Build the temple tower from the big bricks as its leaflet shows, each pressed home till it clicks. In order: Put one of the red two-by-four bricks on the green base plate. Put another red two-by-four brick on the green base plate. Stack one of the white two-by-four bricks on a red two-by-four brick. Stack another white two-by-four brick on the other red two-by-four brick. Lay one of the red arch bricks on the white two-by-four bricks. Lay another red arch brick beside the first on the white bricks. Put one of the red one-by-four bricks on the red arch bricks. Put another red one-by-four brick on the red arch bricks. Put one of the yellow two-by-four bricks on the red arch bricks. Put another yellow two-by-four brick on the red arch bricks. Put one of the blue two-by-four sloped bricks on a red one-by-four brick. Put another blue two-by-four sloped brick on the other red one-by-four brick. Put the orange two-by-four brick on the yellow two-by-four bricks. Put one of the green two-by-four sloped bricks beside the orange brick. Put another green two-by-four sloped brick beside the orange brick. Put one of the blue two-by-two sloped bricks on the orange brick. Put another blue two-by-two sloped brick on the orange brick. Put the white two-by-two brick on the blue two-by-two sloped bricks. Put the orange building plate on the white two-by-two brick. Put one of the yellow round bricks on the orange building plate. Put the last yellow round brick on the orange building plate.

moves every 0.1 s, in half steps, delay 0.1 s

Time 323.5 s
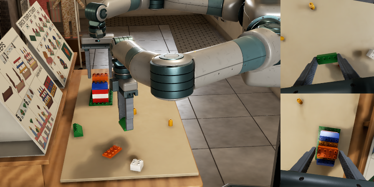C524 R458652629499600500400499496075e518583691 L486663546500600499539499408063e521589466

R537458535500502500468 L447462650501430502500
R562474564500504500500 L448462652501430502500
R586490587500506500500e548492606 L446464653501430502500
R602502607499508498500e564498626 L446466653501430502500
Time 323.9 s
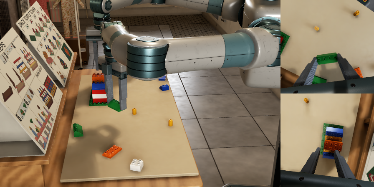C524 R464646635499600500400499497043e521579697 L477657570501600499571499429063e506584488

R613510614499508498500e578502633 L446468653501430502500
R616518617499508498500e584510629 L447470650501430502500
R616522617499508498500 L447472648501430502500
R616524617499508498500 L446476646501432502500
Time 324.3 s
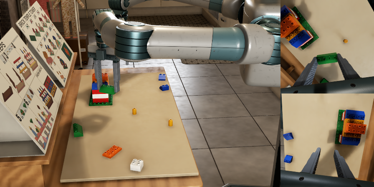C524 R483648655499600500400499502043e536579723 L467651597501600499594499466063e496580518

R616526617499508498500 L449480639501434502500
R618528616501508497500 L457484619501444504500
R618528616501508497500e620520598 L467486589501456504500
R617528614501508497500e629520593 L480490555501474504500
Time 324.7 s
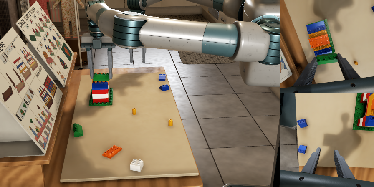C524 R501653675499600500400499506043e554583741 L460648618501600499600499498063e495579540

R615526613e637518586 L488492526501486502500
R613526609499506498500
R608526605499508498500
R591526590
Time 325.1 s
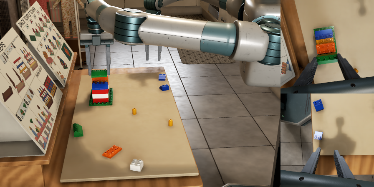C524 R517657691499600499400499509043e572585752 L458647621500600499600500504063e495579544

R571524570502506499500
R546520543
R525516521
hold
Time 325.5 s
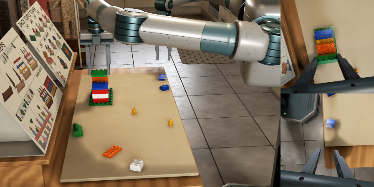C524 R528661702499600500401499513043e591589759 L458647621500600499600500504063e495579545

R504504500
hold
hold
hold
hold
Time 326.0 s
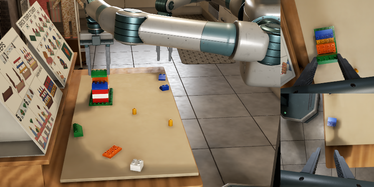C524 R528662702500600500401500513043e591589759 L458647621500600499600500504063e495579545

hold
R500498496 L504498494
R500498494
hold
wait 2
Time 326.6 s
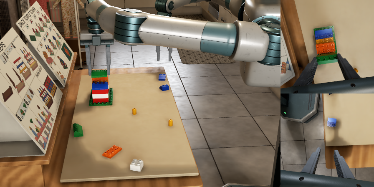C524 R528662702500600500401500513043e591589759 L458647621500600499600500504063e495579544

hold
L501510497
L501520497
L503528497
L504528499503498501500
L504522499
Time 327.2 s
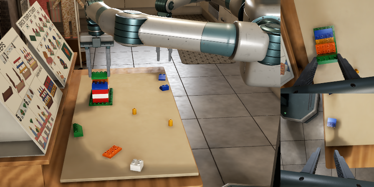C524 R528662702500600500401500513043e591589759 L458650621500600499600500504063e495580544

L504514499
L500508500500500500500
L497504499
L500502500
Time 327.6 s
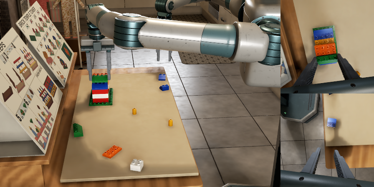C524 R528662702500600500401500513043e591589759 L458653621500600500600500505063e494582543

L504502499
L504510499
L504518499
L503524497
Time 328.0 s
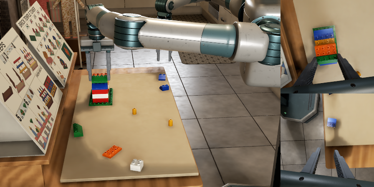C524 R528662702500600500401500513043e590589759 L458654621500600500600500505063e494582544

L503530497
L503532497
L503530497
L503528497
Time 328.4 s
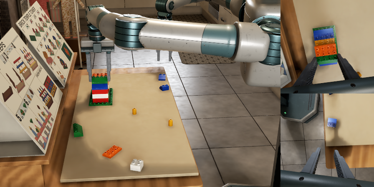C524 R528662702499600500401499513043e590589759 L458654621499600500600501505063e494583544

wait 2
L503514497
L503502497
L503498497
L503498497499500498513
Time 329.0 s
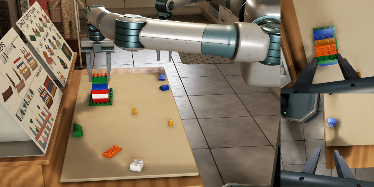C524 R528662702500600500401500513043e590589759 L458655621500600500600500505063e494583544

hold
hold
hold
L503492497
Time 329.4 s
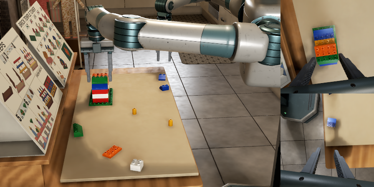C524 R528662702500600500401500513043e591589759 L458655621500600500600500505076e494583544

L501470497
L500446494500502500500
L498442477500512500500
L494454455500526500500
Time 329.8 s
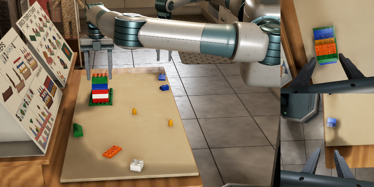C524 R528662702500600500401500513043e591589759 L458651621500600500600500504076e494581544

L486478422500546500500
L479496393500564500500
L473514369500576500500e503514394
L471526359500584500500e507518388
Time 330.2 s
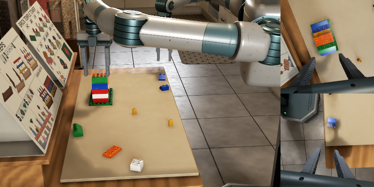C524 R528662702500600500401500513043e590589759 L455646609500600500598500478076e495579530

L472536357500586500500
L472542357500588500500
R502498499 L472546357500588500500
L471548355500588500500
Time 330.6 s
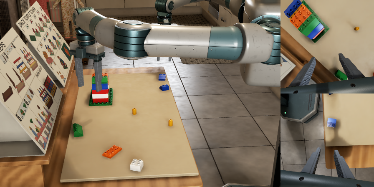C524 R528662702500600500401500513043e591589759 L451651589500600500581500441076e496582516

L472550357500586500500
L472548363500582500500
L478548384500570500500
L482544411498554501500
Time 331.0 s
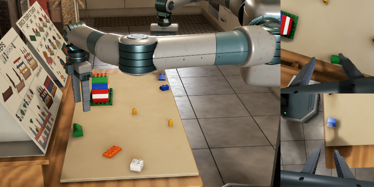C524 R528662702500600500401500513043e591589759 L446659567500600501545500411076e500588500

L490540444498534501500
L495534470
hold
L500510496
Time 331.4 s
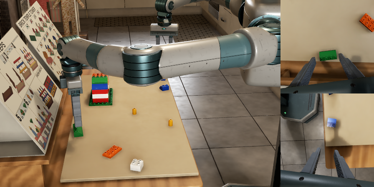C524 R528662702500600500401500513043e591589759 L444667555500600500522500402076e503592494

hold
hold
hold
hold
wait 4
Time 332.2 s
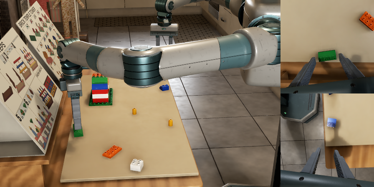C524 R528662702500600500401500513043e591589759 L444668555500600500521500402076e503592494

L502516499500502500500
L504534500
L504544500
L504540499
L502526499
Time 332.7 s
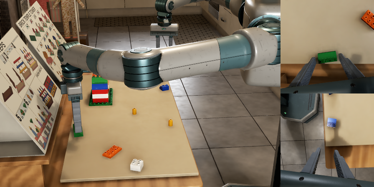C524 R528662702500600500401500513043e591589759 L444672555500600500521500402076e503595494

L502514499
hold
hold
L502498499501500502472
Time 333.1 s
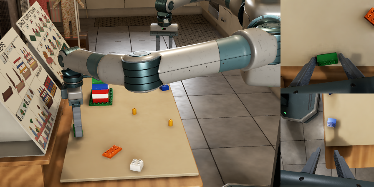C524 R528662702500600500401500513043e591589759 L444675555500600500521500402076e503596494

hold
hold
L501498497
hold
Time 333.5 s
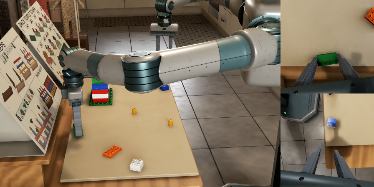C524 R528662702500600500401500513043e591589759 L444675555499600500521500402063e503596494

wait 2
L502486499
L503470503500498500500
L506452521500490500500e491472516
L510442543500478500500
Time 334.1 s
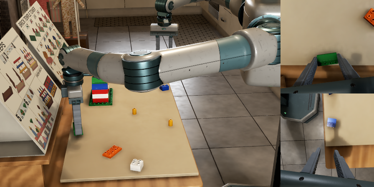C524 R528662702500600500401500513043e591589759 L444673555499600500521500402063e503596494

L515434580500462500500
L521426612500446500500
L524424634500434500500
L529424645502430499500
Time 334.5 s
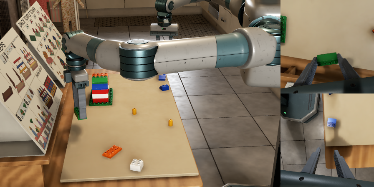C524 R528662702500600500401500513043e591589759 L446663568499600500542500409063e500590500

L528426648502428499500
L528428650502426499500
L528434650502426499500
L528442650500424500500
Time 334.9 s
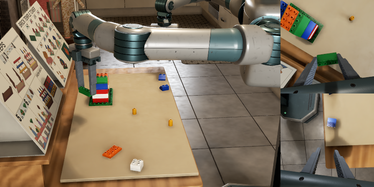C524 R528662702500600500401500513043e591589759 L450650595500600500577500437063e495582523

L530458649500426500500e494472639
L528472650501426502500e501476640
L527486648501426502500
L527498640501430502500
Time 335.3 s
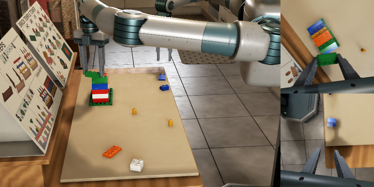C524 R528662702500600500401500513043e591589759 L454645616500600499595500468063e495579539

L523504618501440502500
L519508591501454502500
L512512555503470501500
L508512527
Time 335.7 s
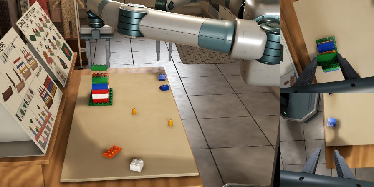C524 R528662702500600500401500513043e590589759 L457646636500600499600500501063e497578561

L503510507
hold
hold
L502498499
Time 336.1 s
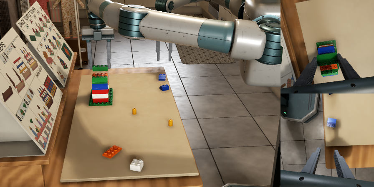C524 R528662702500600500401500512043e590589759 L458647637500600500600500504063e497579561

hold
hold
L501510497
L500524496498498501500
L500532496
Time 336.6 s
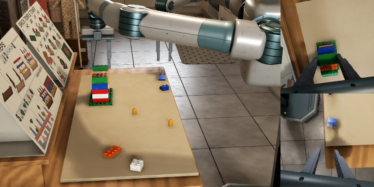C524 R528662702500600500401500513043e590589759 L458648638500600500600500504063e497580562

L500530496
L500522496500500500500
L500514496
L504508494
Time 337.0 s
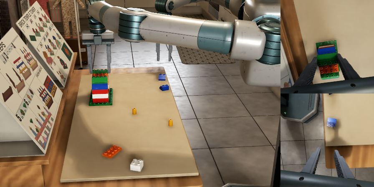C524 R528662702500600500401500513043e590589759 L457653637500600499600500505063e497583562

L507502495
L505502496
L501502497
L501510497
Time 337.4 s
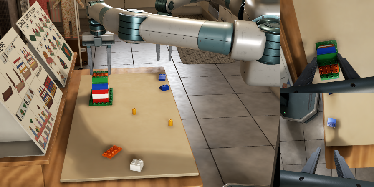C524 R528662702500600500401500513043e590589759 L457654637500600499600500505063e497583561

L501518497
L502524499
L501530497
L501532497
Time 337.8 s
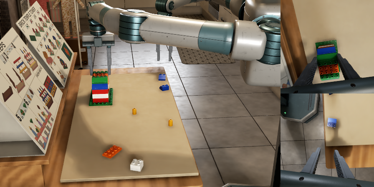C524 R528662702499600500401499513043e590589759 L457654637500600499600500505063e497583562

L501528497
hold
hold
L501514497
L501502497
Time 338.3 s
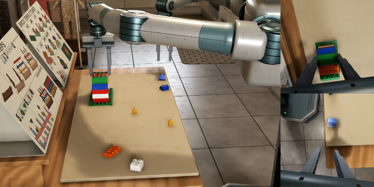C524 R528662702499600500401499513043e590589759 L457655637500600500600500504063e497584562

L501498497
L501498497500500500513
hold
hold
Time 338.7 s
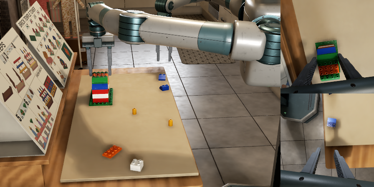C524 R528662702500600500401500513043e590589759 L457655637500600500600500505076e497584561

L504496499
L504492499
L504476499
L504458499
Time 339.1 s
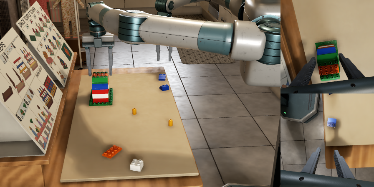C524 R528662702500600500401500513043e590589759 L457654637500600500600500504076e497584561

L510452498500498500500
L523456500
L553468506500492500500
L583478512500488500468
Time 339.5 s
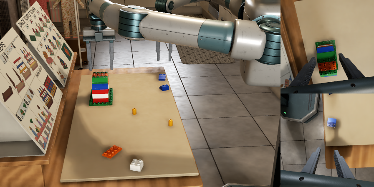C524 R528662702500600500401500513043e590589759 L460647638500600499600500506076e497579560

L618492518500482500500
L641502522500480500500
L656516523500478500500
L660530523500476500500
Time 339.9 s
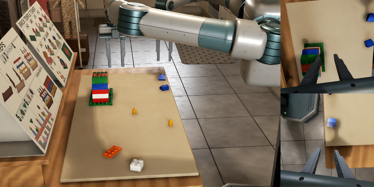C524 R528662702500600500401500513043e590589759 L480647641499600499599501516044e497577558

L662544523501476497500
L663552524501476497500
L660558523501476497500e507518542
L654560524501478497500
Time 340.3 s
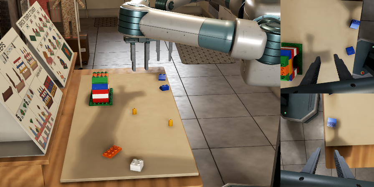C524 R528662702500600500401500513043e590589759 L506655645499600500596501529044e497578561

L630560517499480498500
L601556513499484498500
L564550506
L535542502
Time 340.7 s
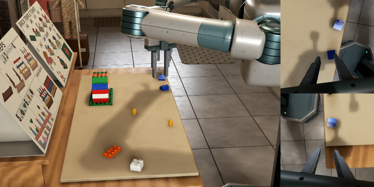C524 R528662702500600500401500513043e590589759 L523664648500600499592501538044e499582569

L515528499502498499500
hold
hold
hold
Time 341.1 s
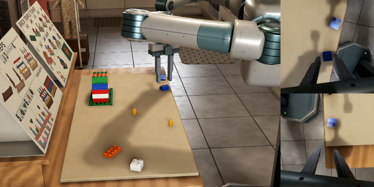C524 R528662702500600500401500513043e590589759 L525668648500600500592500539044e499584569

hold
L501516497
L503532497
L503542497
L504538499
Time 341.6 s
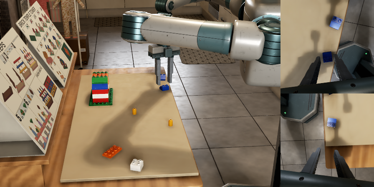C524 R528662702500600500401500513043e590589759 L525671648500600500592500539044e499586569

L502526499
hold
hold
hold
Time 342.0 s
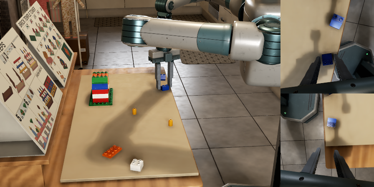C524 R528662702500600500401500513043e590589759 L525675648500600500592500539044e499589570

L503498497500500500472
hold
hold
hold
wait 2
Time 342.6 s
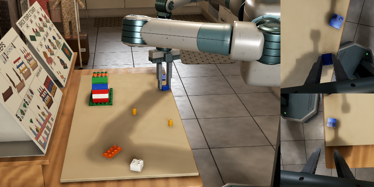C524 R528662702500600500401500513043e590589759 L525675648500600500592500539031e499589570

L499486498
L495470498
R501500497 L481452494500504500500
R501504491 L457440488500508500500
R498508471 L424432479500512500500
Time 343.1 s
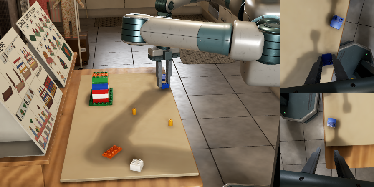C524 R528662702500600500401500513043e590589759 L524672648500600500592500539031e499587569

R495512446 L394428473500516500500
R488514411 L373424469500518500500
R485514386 L363424466500520500500
R484514384e391500453 L359424465501522502500
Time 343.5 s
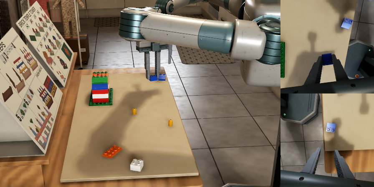C524 R527664695500600500401500512043e584589757 L510661645500600500595500531031e497581562

R489514402 L356428464501522502500
R494512434 L356434464501522502500
R499510464 L356444464501522502500
R501506485 L359458465501522502500
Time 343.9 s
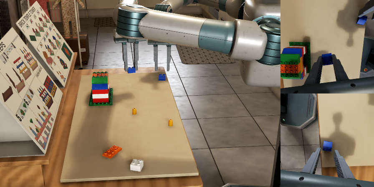C524 R524667678500600501401499513043e568590750 L484649639501600500598499518031e496577555

L366474467501522502500
L386490470499518503500
L412502477499514503500
L445508484
